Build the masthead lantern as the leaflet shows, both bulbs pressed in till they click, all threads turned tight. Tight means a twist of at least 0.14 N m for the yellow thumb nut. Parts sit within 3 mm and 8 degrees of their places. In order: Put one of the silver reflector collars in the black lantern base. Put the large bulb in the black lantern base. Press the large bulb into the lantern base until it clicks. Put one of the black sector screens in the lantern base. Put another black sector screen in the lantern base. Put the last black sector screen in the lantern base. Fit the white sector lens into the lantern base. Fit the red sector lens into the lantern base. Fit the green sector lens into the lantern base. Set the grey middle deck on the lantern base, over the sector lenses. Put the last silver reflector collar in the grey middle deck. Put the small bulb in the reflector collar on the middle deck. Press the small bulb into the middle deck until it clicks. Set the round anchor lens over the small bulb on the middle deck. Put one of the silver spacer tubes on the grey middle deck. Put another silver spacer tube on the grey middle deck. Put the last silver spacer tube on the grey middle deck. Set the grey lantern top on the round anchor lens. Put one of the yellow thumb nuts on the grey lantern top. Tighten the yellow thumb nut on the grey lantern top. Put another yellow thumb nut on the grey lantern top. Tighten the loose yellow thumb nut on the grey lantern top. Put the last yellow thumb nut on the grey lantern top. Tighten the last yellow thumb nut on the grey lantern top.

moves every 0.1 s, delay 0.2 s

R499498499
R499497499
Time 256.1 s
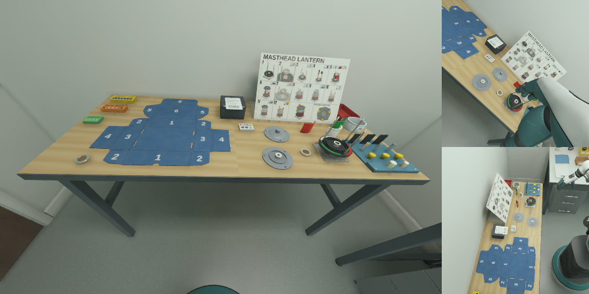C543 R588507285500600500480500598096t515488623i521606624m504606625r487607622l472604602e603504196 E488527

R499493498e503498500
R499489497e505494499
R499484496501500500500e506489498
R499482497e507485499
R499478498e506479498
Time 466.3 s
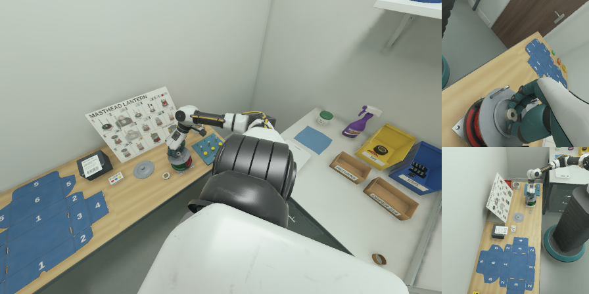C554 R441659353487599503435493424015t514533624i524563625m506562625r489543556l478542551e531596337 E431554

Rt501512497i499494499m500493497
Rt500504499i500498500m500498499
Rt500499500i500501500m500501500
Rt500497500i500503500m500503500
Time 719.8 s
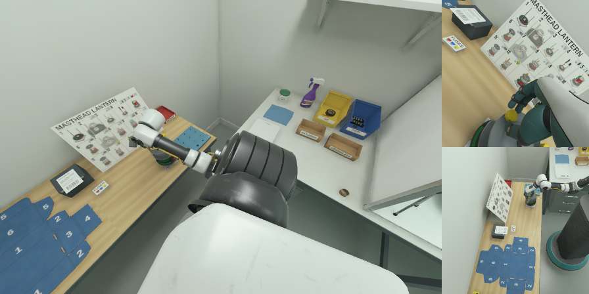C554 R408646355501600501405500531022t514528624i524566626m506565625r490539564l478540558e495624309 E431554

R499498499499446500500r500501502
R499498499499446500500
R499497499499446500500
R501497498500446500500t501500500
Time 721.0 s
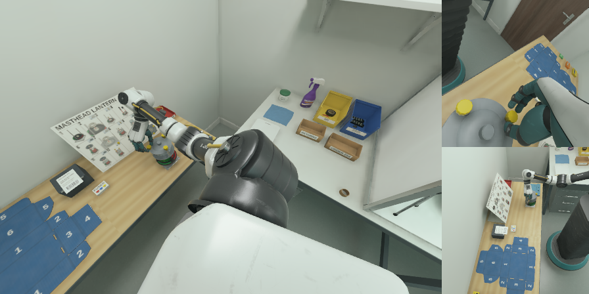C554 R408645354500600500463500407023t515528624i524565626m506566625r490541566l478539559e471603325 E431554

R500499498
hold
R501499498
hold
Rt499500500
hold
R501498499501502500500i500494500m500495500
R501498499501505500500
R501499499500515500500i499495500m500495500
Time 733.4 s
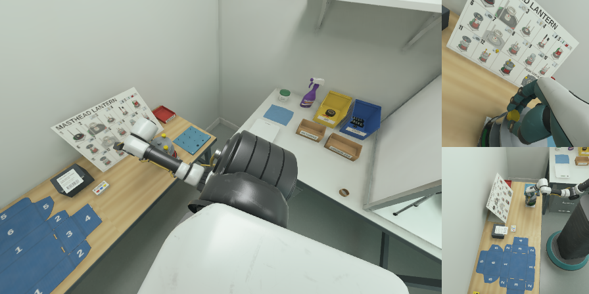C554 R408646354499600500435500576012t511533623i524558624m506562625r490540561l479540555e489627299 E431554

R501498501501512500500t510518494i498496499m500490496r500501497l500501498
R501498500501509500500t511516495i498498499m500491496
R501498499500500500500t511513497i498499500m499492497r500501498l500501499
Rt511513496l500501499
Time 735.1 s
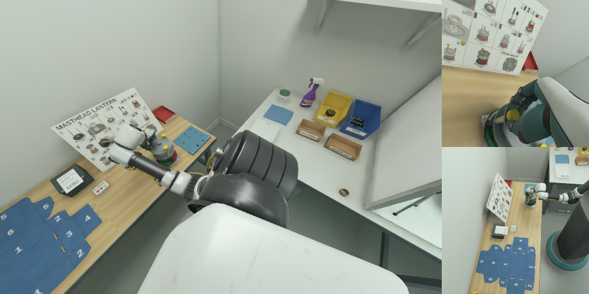C554 R407646354500600500475500597010t511534623i524559624m503560625r490543556l478542551e478625291 E431554

R501498500500509500500t513516495i498494498m501491496
R501498500500506500500t513514496i498496498m501491497
R501498500500505500500
R501498500500505500500t507520493i497493498m499487495
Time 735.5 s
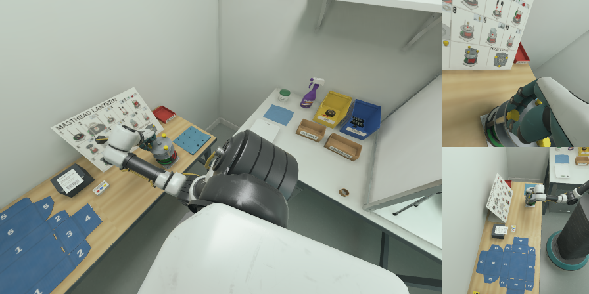C554 R407646354500600500492500600012t514534624i525558624m506562625r490543556l478542551e474624290 E431554

R501498500501505500500t507526490i497490497m499484493
R502498499t502528487i497488495m499482491
R502498499500502500500t501527488i498490495
Rt501525489i498490496m501483492
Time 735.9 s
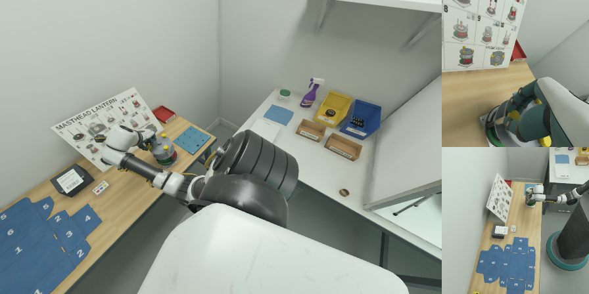C554 R407646355500600500498500600010t520535624i524557624m505561625r490543556l478542551e473623289 E431554

R503498499t500524490i498491496
R503498499t500523490i498492497
R502498499500499500500t499516494i498495498m500490496
R502498499500497500500t500505499i499498500m500497499
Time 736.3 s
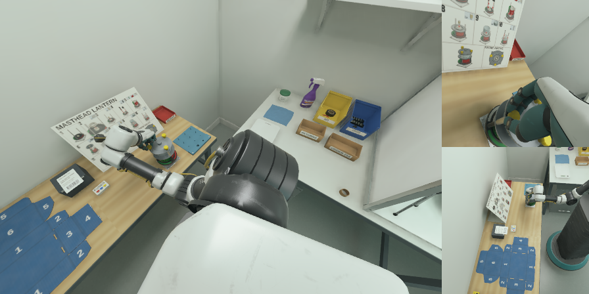C554 R407646354500600500500500600009t520535624i524557624m505562625r490543556l478542551e473623289 E431554

R502498499500490500500t500499500i500501500m499501500
R502499500500472499500t500497500i500503500m499503500
R502499500500454499500t500496500i500504500m500504500
R503499500500443500500i500503500
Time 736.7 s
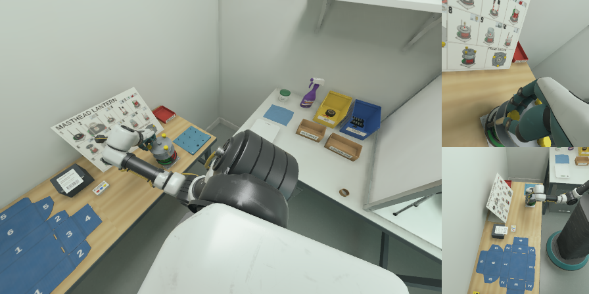C554 R407646354500600500490500600012t520533624i524558625m504563625r490543556l478542551e474624290 E431554

R502498499500441501500t499499500m500500499
R501498499500441501500m500499500
R500497499500446501500t498500499m500499500
R500497499500464501500
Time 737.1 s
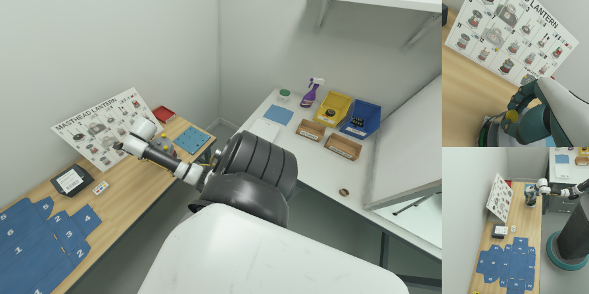C554 R407646355501600500426500567019t521529624i524562625m504566625r490543556l478542551e488626299 E431554

R500497498500484501500t498501499
hold
hold
hold
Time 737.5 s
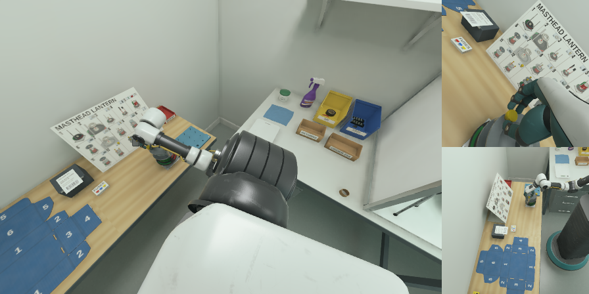C554 R408646354500600500405500532020t519529624i524562625m504565625r490543556l478542551e496623311 E431554

R500499499500502500500t496497501i499498501m502496500r500497510l501497509
R500499500500506500500t497497501
R500499499500513500500t498498501i500500501m501498500
R501498499500519500500t501520494i499492497m500493496r500500501l500501501
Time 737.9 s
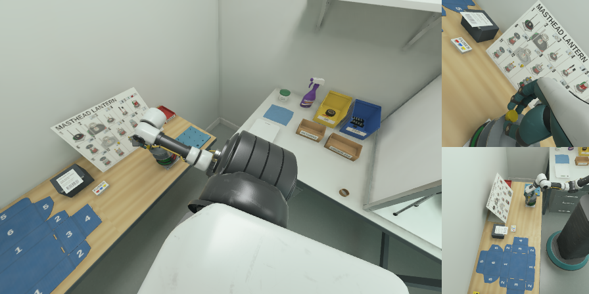C554 R407646355500600500406500533020t516528624i524562625m506563625r490541561l479539556e497623311 E431554

R501498498500523500500t504540482i497482492m499484491r500500497l500501498
R501498499500524500500t506543476i496478489m499481489l501500497
R500497499500525500500t506535483i496482492m499485493r500500497l501501497
R500497500501525500500t508537481i496479491m500483492r500500497
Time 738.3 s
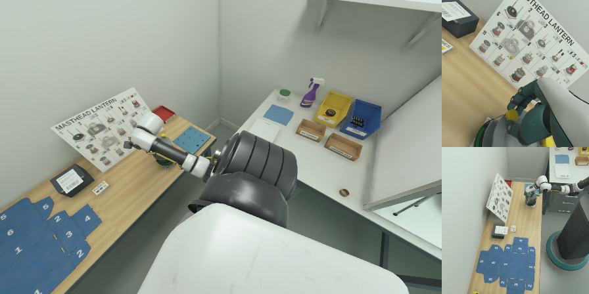C554 R408646355500600500418500557012t514533623i524560625m506560623r490540564l479539558e494625305 E431554

R500497500501525499500t510540478i496477489m501482491l500500498
R501497500501523499500t512540478i496478490r500500497l500500498
R501497500500517500500t513536482i495481492m501484492l500500498
R500497498500511500500t512530487i497484494m497487494r500501497l500501498
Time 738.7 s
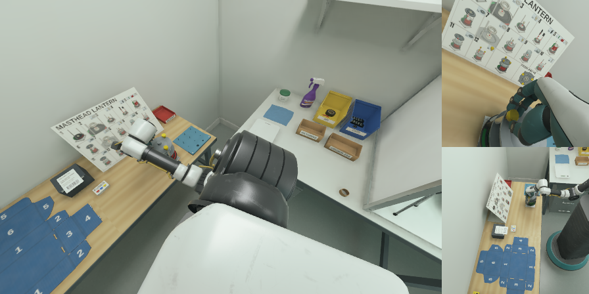C554 R408646355500600500441500581010t509534623i525559625m506559624r490540560l479540555e488627298 E431554

R501498498500508500500t513524491i499487495m499491496l500501498
R500498499500507500500t513518494i499490496m502496498r500501498l500501498
R500498498500507500500t513513496i498492497m501498499r500501499
R500498498500507499500t512510498i498493498m500499500r500501499l500501499
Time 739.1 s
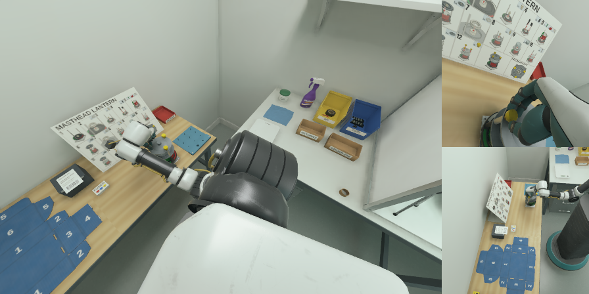C554 R408646355500600500454500589010t510533623i524560625m505557624r490541557l478541552e483627294 E431554

R500498498500507499500m500498499r500501499
R500498499500507500500t513516495i497489496m500494497r500501499
R500498499500507500500t509519493i497487495m500492496
R500498499500507500500t509522492i497486495m500491496
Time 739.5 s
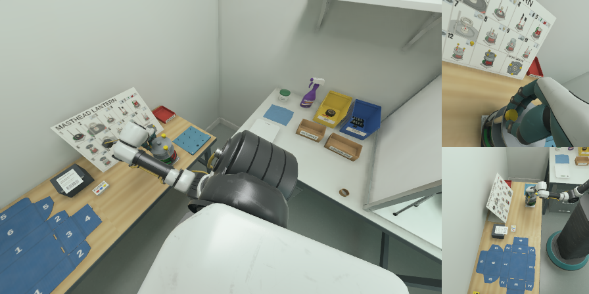C554 R408646355500600500463500593013t514532624i524561626m506560624r490542556l478542551e481626293 E431554

R500498499501507500500t510527489i497484494m500489495
R500498499501507500500t511528488i496483493m499488494
R500498499500507500500i496484493
R500498499500507500500t511526489i496485494m499489495
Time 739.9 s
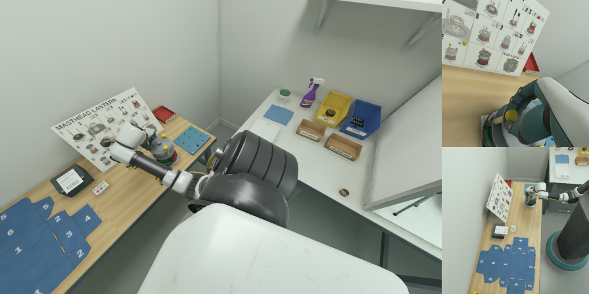C554 R408646355500600500471500596012t513532624i525559625m506559624r490543556l478542551e479626292 E431554

R501498499500507500500t512524490m500490495
R500498499500498500500t513524490i496486494
hold
R501498499t514524490m501490496
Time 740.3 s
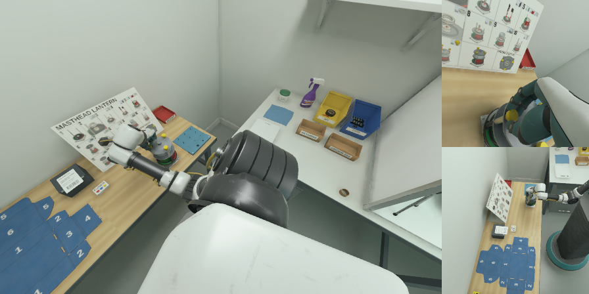C554 R408646355500600500479500598012t512533623i525559625m505559624r490543556l478542551e478625291 E431554

hold
hold
Rt508515495i498491497m500494497
Rt501503499i500498499m499499499
Rt500498500i500501500m499502500
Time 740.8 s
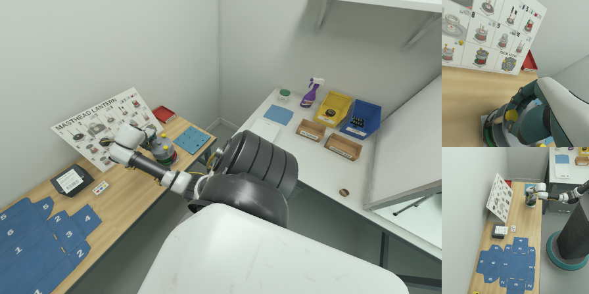C554 R408646355500600500474500597013t513532624i524560625m506559624r490543556l478542551e478626291 E431554

Rt500497500i500503500m500504500
Rt501493500i500508500m500508500r500499502l500499501
Rt502485501i500516500m500514501r500497503
Rt502488501i499512500m501512501r500499506l501498505
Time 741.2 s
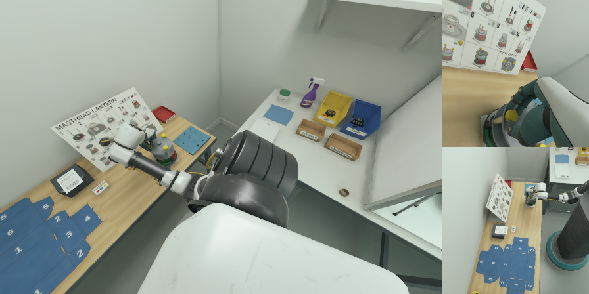C554 R408646355500600500474500597019t512529624i524563625m505563624r490543556l478542551e478626291 E431554

Rt502494500r500499504l501499503
Rt501499500l501499506
Rr500500502
Rr500500502l500499504
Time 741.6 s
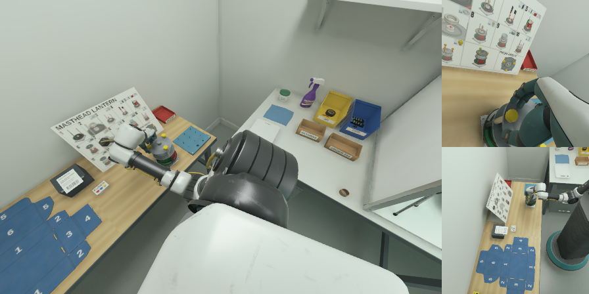C554 R408646355500600500475500597044t515517624i523577625m506576625r490540561l479540555e478626291 E431554

Rr500500502
R500494498r500500502
R501485498r500500502
R503474495
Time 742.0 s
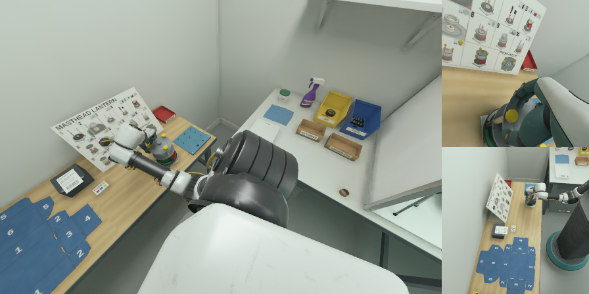C554 R408646355500600500475500597044t515517624i523577625m506576625r490540564l478539559e478626291 E431554

R507466489
R511466482
R514475479r500500501
R513485481
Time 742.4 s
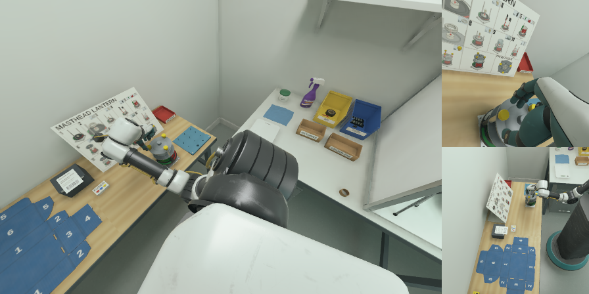C554 R410636352500600500475500597044t515517624i523577625m506576625r490540565l478539560e476625291 E431554

R508494488
hold
R500499499
hold
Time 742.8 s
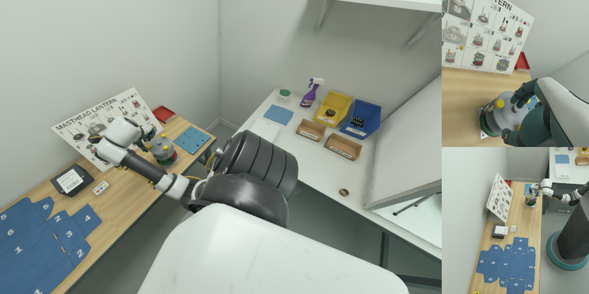C554 R414631346500600500475500597044t515517624i523577625m506576625r490540566l478539560e476626287 E431554

hold
hold
hold
hold
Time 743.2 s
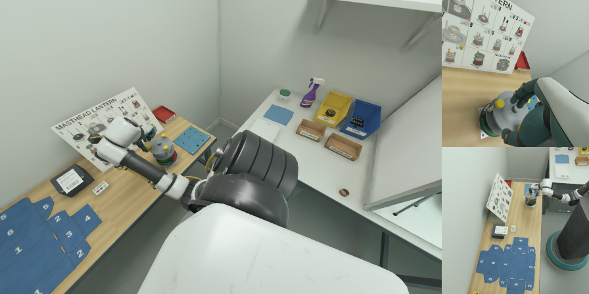C554 R414631346500600500475500597044t515517624i523577625m506576625r490540566l478539560e476626286 E431554

hold
hold
hold
hold
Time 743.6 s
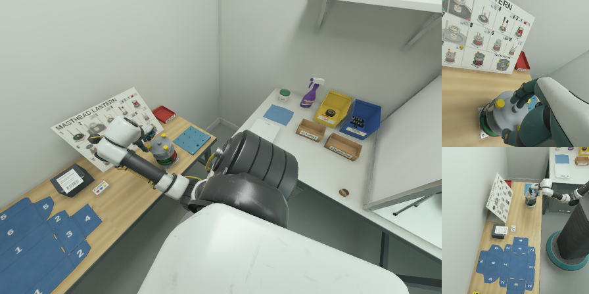C554 R413631346500600500475500597044t515517624i523577625m506576625r490540566l478539560e476626286 E431554

hold
hold
hold
hold
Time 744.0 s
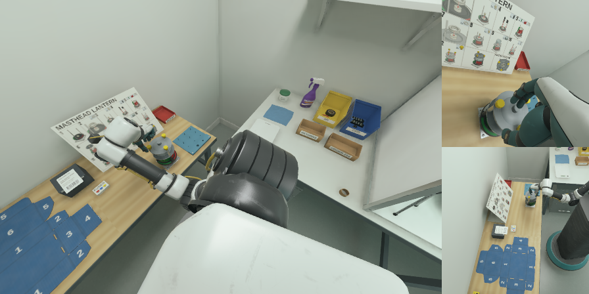C554 R413631346500600500475500597044t515517624i523577625m506576625r490540566l478539560e476626286 E431554

done
